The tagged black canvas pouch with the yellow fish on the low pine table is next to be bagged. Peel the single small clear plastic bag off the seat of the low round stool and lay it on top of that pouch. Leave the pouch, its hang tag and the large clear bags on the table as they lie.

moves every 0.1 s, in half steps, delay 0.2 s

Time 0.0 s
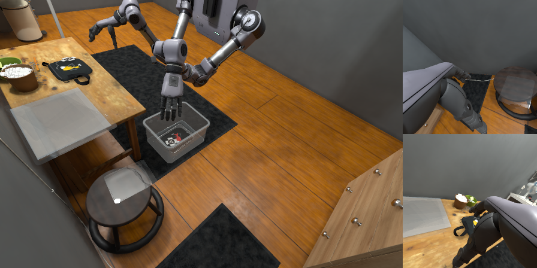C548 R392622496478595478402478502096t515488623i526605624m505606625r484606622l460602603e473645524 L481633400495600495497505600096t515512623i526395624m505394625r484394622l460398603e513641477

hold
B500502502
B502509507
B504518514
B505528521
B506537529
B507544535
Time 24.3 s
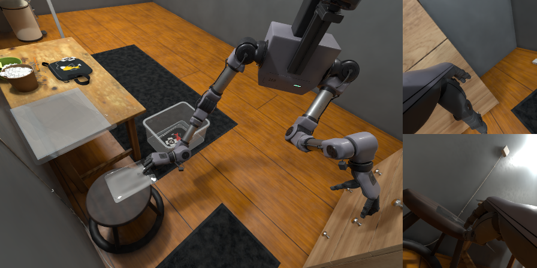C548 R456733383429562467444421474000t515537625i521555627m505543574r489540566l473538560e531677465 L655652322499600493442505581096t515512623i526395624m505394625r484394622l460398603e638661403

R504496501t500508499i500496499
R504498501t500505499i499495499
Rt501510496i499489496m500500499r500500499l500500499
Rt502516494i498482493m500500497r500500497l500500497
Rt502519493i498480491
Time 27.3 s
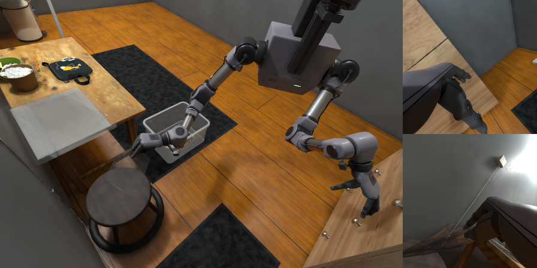C548 R448678373429563468443422474000t512539625i521550625m505545563r488543556l472540551e519671473 L655652322499600492442505581096t515512623i526395624m505394625r484394622l460398603e638661403

R503400503
R503400503502500499500
R503398503
R503400505
R503402505499502498500
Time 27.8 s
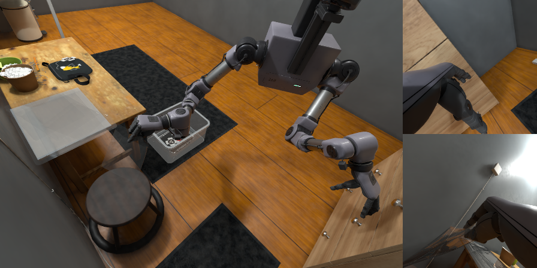C548 R449653374430563468443423473000t512539625i521550625m505545563r488543556l472540551e512666473 L655652322499600493442505581096t515512623i526395624m505394625r484394622l460398603e638661403

R505404505
R505406503
R502426501500500500500
R501452502
R501472502
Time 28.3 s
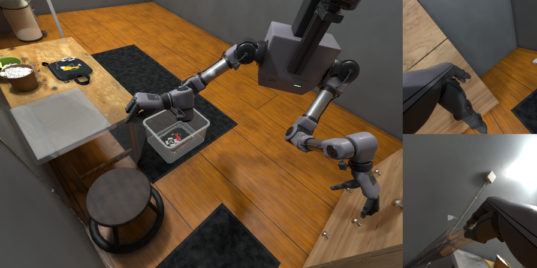C548 R450626375430564468441423473000t512539625i521550625m505545563r488543556l472540551e502657467 L655652322499600492442505581096t515512623i526395624m505394625r484394622l460398603e638661403

hold
hold
hold
hold
hold
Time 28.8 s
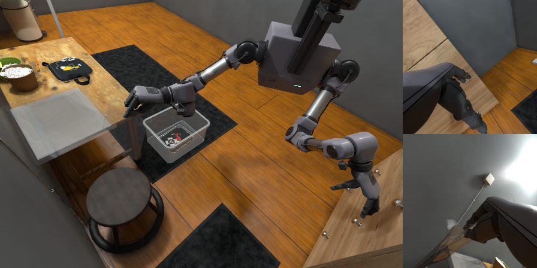C548 R450623375430564468442423473000t512539625i521550625m505545563r488543556l472540551e501655466 L655652322499600492442505581096t515512623i526395624m505394625r484394622l460398603e638661404

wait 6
B499499500
B497496500
R501500502 B494491500
B491486500
B487481500
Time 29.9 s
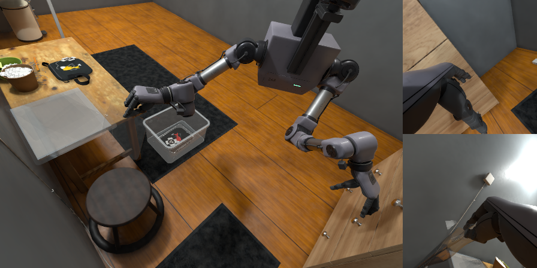C548 R449623376430564468441423473000t512539625i521550625m505545563r488543556l472540551e499655468 L654652323499600492442505581096t515512623i526395624m505394625r484394622l460398603e636661405

B483476500
B480472500
B478468500
B475464500
B472459500
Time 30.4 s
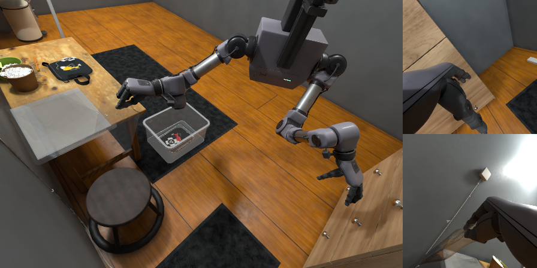C548 R438623389430564468442423473000t512539625i521550625m505545563r488543556l472540551e488655479 L642652335499600493442505581096t515512623i526395624m505394625r484394622l460398603e625661417

B470456499
B468453499
B465450500
B462446500
B461444500
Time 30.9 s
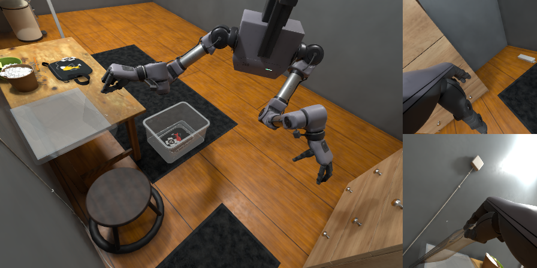C548 R419623408430564468441423474000t512539625i521550625m505545563r488543556l472540551e472655496 L624652354499600492442505581096t515512623i526395624m505394625r484394622l460398603e609661433

B460442500
B460441500
B459440499
B457439500
B458439500
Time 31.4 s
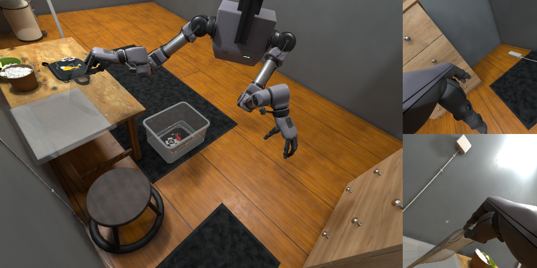C548 R394623435430564468442423474000t512539625i521550625m505545563r488543556l472540551e447655523 L598652381499600493442505581096t515512623i526395624m505394625r484394622l460398603e584661460

B458440500
B458439499
B459441500
B459441500
B461444500
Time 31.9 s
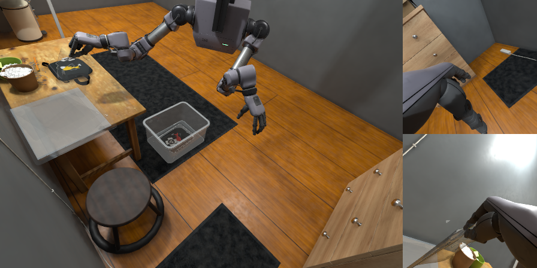C548 R366623464430564468441423474000t512539625i521550625m505545563r488543556l472540551e420655552 L570652410499600493442505581096t515512623i526395624m505394625r484394622l460398603e557661489

B462445499
B465448500
B466451500
B468455500
B470458499
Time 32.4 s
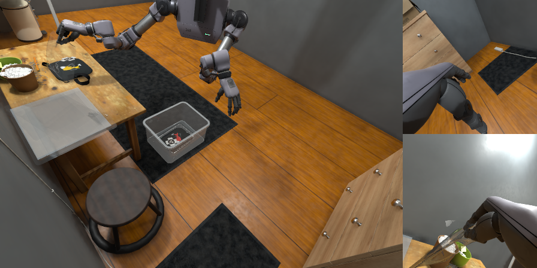C548 R341623491430564468442423474000t512539625i521550625m505545563r488543556l472540551e394655579 L545653437499600493442505581096t515512623i526395624m505394625r484394622l460398603e531661516

B473460500
B476465500
B479470500
B482474500
B486478500
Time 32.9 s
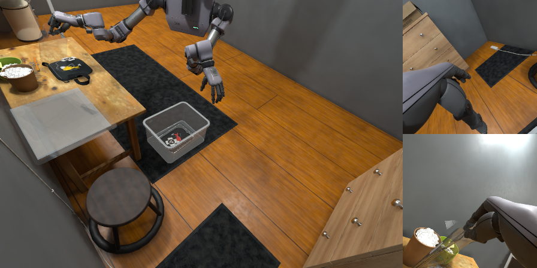C548 R321623511430564468442423474000t512539625i521550625m505545563r488543556l472540551e373655602 L526653457499600492442505581096t515512623i526395624m505394625r484394622l460398603e509661539

B489483500
B492488500
B495493500
hold
hold
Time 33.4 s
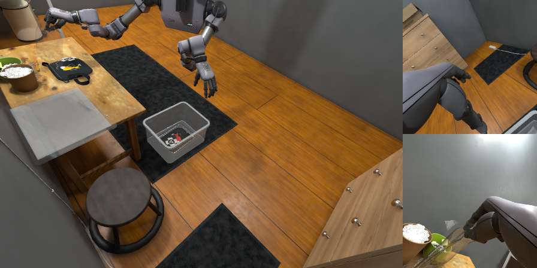C548 R315623518430564468442423474000t512539625i521550625m505545563r488543556l472540551e366655609 L519653464499600492442505581096t515512623i526395624m505394625r484394622l460398603e503661545

hold
hold
hold
hold
hold
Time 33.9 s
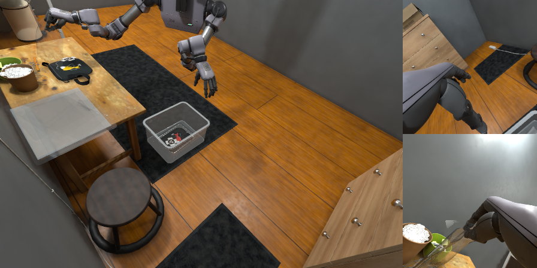C548 R315623518430564468441423474000t512539625i521550625m505545563r488543556l472540551e366655609 L519653464499600493442505581096t515512623i526395624m505394625r484394622l460398603e503661546

hold
hold
hold
hold
hold
hold
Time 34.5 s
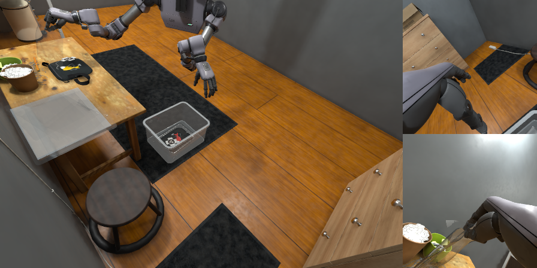C548 R315623518430564468441423474000t512539625i521550625m505545563r488543556l472540551e366655609 L519652464499600492442505581096t515512623i526395624m505394625r484394622l460398603e503661546

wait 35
R499502498
R497514495500506500500
R493528487501512498500
R493544481501516496500
R495554481501520496500
R510556499501518498500
R526554520501512498500
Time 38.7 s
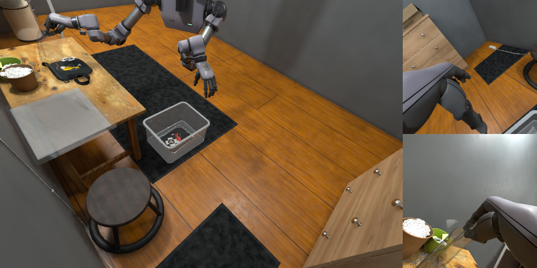C548 R313630516429566475438425479000t512539625i521550625m505545563r488543556l472540551e372661602 L519652464499600492442505581096t515512623i526395624m505394625r484394622l460398603e502661546

R536550536501508498500
R542546543501504498500
R542544541
R539548539499500498500
R537554538
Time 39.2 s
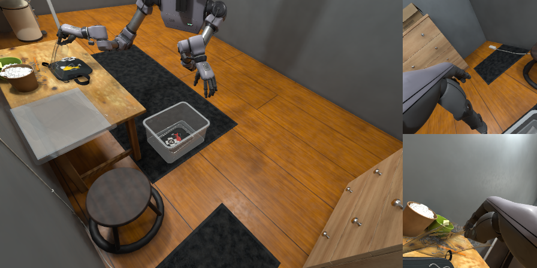C548 R323644524428567482435426483000t512539625i521550625m505545563r488543556l472540551e383670608 L519652464499600493442505581096t515512623i526395624m505394625r484394622l460398603e503661546

R534556534
R530554529
R525552522
R519552518
R514550515
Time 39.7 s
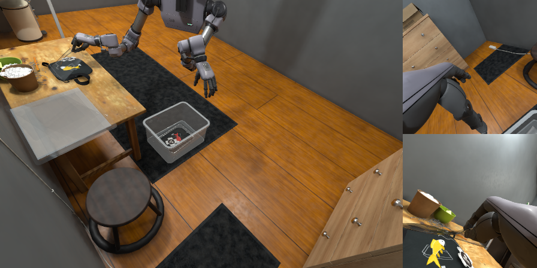C548 R331659533429568482434426484000t512539625i521550625m505545563r488543556l472540551e391675621 L519652464499600493442505581096t515512623i526395624m505394625r484394622l460398603e503661546

R511550511
R509550510
R508546508
R506536507
R503522503
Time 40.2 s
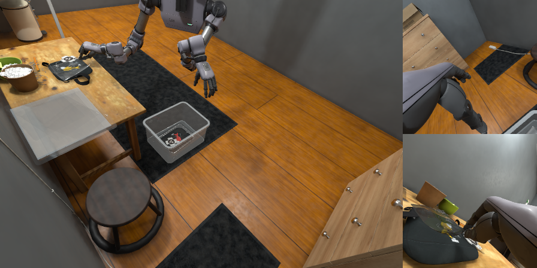C548 R334671536429568482434427484000t512539625i521550625m505545563r488543556l472540551e396677626 L519652464499600493442505581096t515512623i526395624m505394625r484394622l460398603e503661546

hold
hold
hold
hold
hold
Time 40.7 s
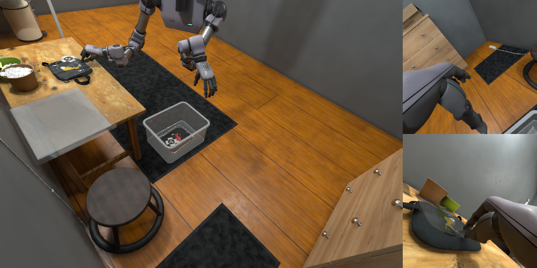C548 R335675536429568482434427484000t512539625i521550625m505545563r488543556l472540551e398677628 L519652464499600492442505581096t515512623i526395624m505394625r484394622l460398603e503661546

hold
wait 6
R492500502
R486500504
R483500507
R483500507i499484493
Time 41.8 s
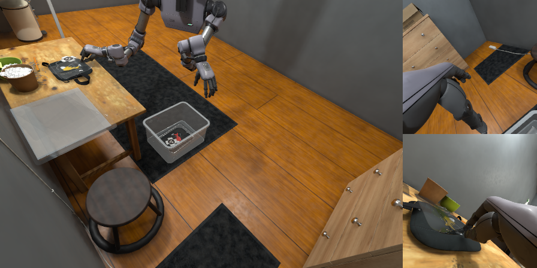C548 R334675537429568482434427484000t512539625i521550625m505545563r488543556l472540551e398677628 L519652464499600492442505581096t515512623i526395624m505394625r484394622l460398603e503661546

R491500504t504512496i499491496m500499502r500499502l500499502
Rt503500499i500504500m500499506r500497506l500499504
R500500500t503491499i501513500m500497509r500498506l501498508
Rt503489500i501513500m500499508r500499506l501498506
Rt501490500i501511500m500500506r500500506l500499504
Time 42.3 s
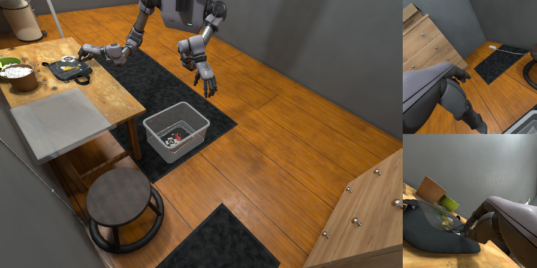C548 R331675538429568482434427484000t513540624i521552626m505544567r488541559l473539554e394675630 L519652464499600492442505581096t515512623i526395624m505394625r484394622l460398603e503661546

Rt500496500i500504500
hold
R502500501t500499500i500501500
R512500507t500496500i500504500
R523500515t500498500i500502500
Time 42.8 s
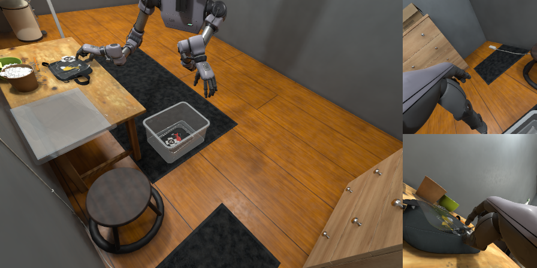C548 R331675538429568482434427484010t515529624i522564625m505543574r489541566l473538559e394675630 L519652464499600492442505581096t515512623i526395624m505394625r484394622l460398603e503661546

R531498523t500495500i500504500
R534496526t500493500i501506500
R536490526t500490500i501509500
R536480526t500489500i501511500
R543466530t500489500i501511500
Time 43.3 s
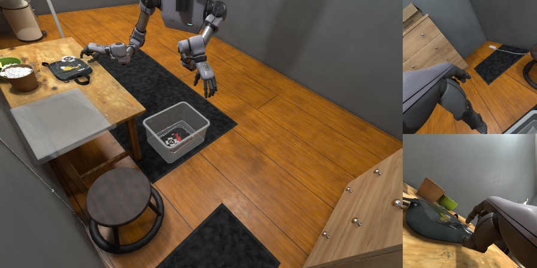C548 R338674543429568482434427484020t515522624i523571625m505543574r489541566l473538559e398676634 L519653464499600493442505581096t515512623i526395624m505394625r484394622l460398603e503661546

R548450533t500489500i501511500
R548444535502502499500t500488500i501511500
R544448532t500488500i501511500
R535458524t500488500i501511500
R525470516t500489500i501511500
